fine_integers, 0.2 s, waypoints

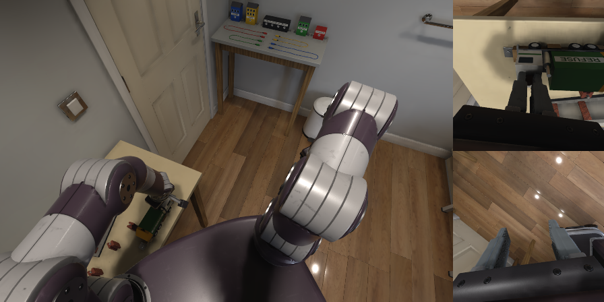R 257 -471 158, 17 -23 -96, -99 -2 -17, 64. L 377 92 92, 24 16 -96, -56 83 0, 12. Base. Camera 7 -29 882, 51 -21 -84, -38 -93 0
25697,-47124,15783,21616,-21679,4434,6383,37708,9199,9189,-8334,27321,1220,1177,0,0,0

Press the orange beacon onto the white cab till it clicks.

25677,-47116,15805,21617,-21682,4433,6383,37733,9216,9393,-8331,27296,1190,0,-7,-25,2
